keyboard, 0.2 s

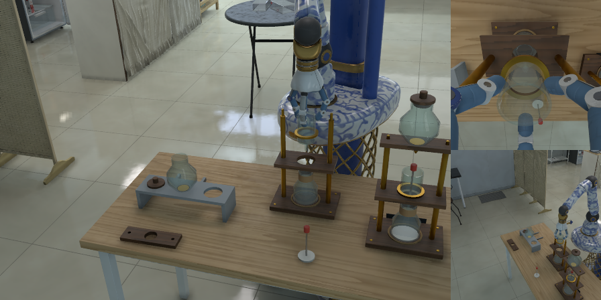R 191 654 1325, 1 100 0, 65 -1 -76, 47, tips 0 -33 146, 26 15 146, -28 16 146. Base. Camera 957, -3 49 87, 100 7 0

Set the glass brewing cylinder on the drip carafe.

> d1 f14 w1 x15 middle 0 -1 -1
